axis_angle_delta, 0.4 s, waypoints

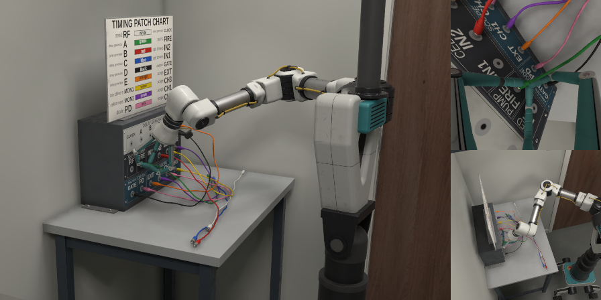R 718 -117 104, 53 -3 -85, -44 84 -30, 7, tips 0 -10 165, 7 7 166, -1 8 166. Base. Camera -415 1269 656, 50 -83 -26, -85 -52 2

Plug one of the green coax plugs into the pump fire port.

position: 1.0 0.6 0.1; rotation: -0.45 0.32 0.83 0.5; gripper: 2.0; thumb: 0.0 2.2 -1.4; index: -2.4 -1.7 -1.8; middle: 1.8 -1.8 -1.9
base: 0.0 0.0 0.0
